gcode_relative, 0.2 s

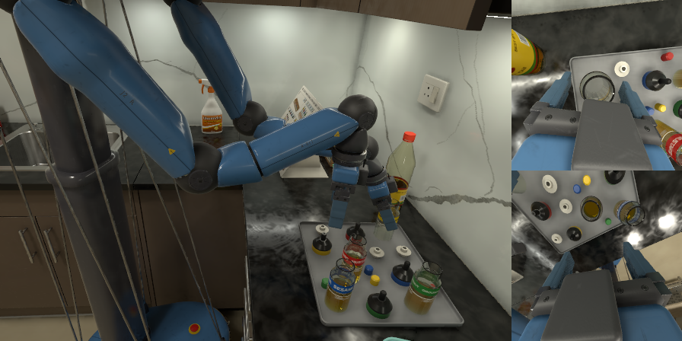R 532 25 205, 0 0 -100, 0 -100 0, 94. L 692 223 83, 50 1 -87, 1 -100 0, 91. Base. Camera 487 -590 616, -21 85 -48, 96 26 5

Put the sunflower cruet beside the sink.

T2 G91 G1 X0.3 Y0.0 Z-1.6 A0.0 B0.0 C0.0 S51.0
